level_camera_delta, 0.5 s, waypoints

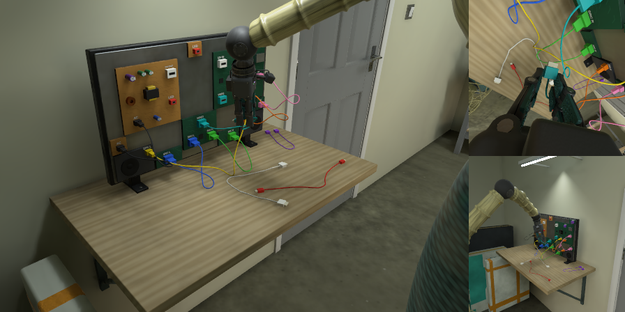R 39 384 1019, 7 97 23, 22 -24 95, 23. Camera 589, 1 45 89, 100 -1 0

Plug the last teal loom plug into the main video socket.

R490488579520558520477
